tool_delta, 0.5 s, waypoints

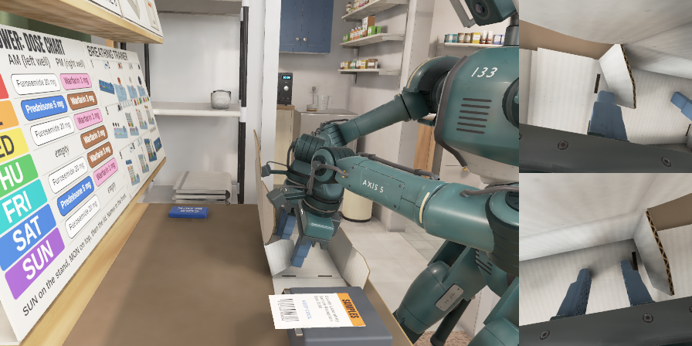R 66 362 857, -24 97 -2, -8 0 100, 40. L 84 344 699, -22 95 22, -1 -23 97, 0. Base. Camera 387, 1 24 97, 100 -3 0

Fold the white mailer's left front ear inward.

R500505512500500500500 L464493443502498499500
